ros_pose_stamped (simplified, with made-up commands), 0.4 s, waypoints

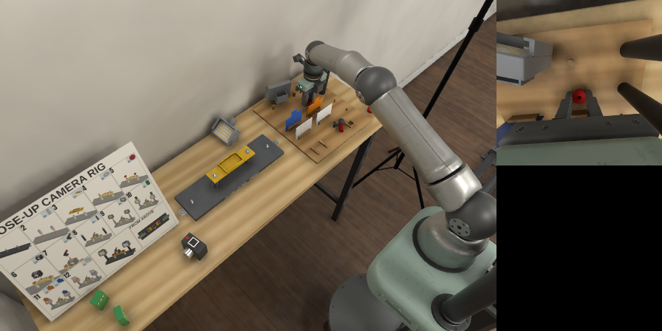R 696 -191 23, 0 0 -100, -3 -100 0, 25. Base. Camera 85 679 1060, 42 -39 -82, -67 -74 1
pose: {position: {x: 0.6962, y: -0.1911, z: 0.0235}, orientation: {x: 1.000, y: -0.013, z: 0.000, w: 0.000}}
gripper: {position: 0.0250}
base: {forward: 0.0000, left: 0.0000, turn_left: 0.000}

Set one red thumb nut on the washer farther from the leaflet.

pose: {position: {x: 0.6893, y: -0.1501, z: 0.0803}, orientation: {x: 0.995, y: 0.099, z: 0.001, w: 0.000}}
gripper: {position: 0.0149}
base: {forward: 0.0000, left: -0.0001, turn_left: 0.000}
